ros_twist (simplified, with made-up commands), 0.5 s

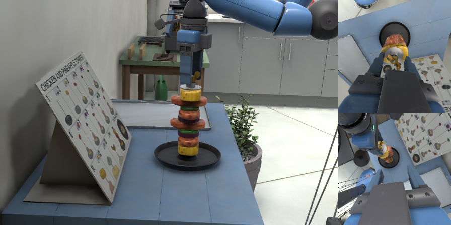R 617 -92 328, 22 51 -83, 92 -40 0, 69. L 614 53 231, 0 0 -100, 54 84 0, 58. Base. Camera 834 1133 474, -14 -94 -30, -99 14 3

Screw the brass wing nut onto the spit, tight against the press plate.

right_twist: {linear: {x: 0.000, y: 0.000, z: 0.000}, angular: {x: 0.00, y: 0.00, z: 0.00}}
right_gripper: {position: 0.069}
left_twist: {linear: {x: 0.001, y: 0.000, z: 0.001}, angular: {x: 0.00, y: 0.00, z: 0.00}}
left_gripper: {position: 0.013}
cmd_vel: {linear: {x: 0.000, y: 0.000}, angular: {z: 0.000}}
